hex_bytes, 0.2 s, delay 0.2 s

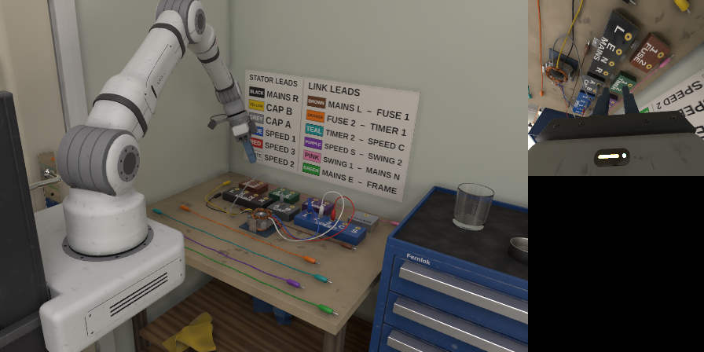R -21 451 1313, 36 93 -8, 2 8 100, 23. Base. Camera 602, 1 36 93, 100 -3 0

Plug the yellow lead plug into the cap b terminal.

9108A17A76EA6E4727CAC800800800
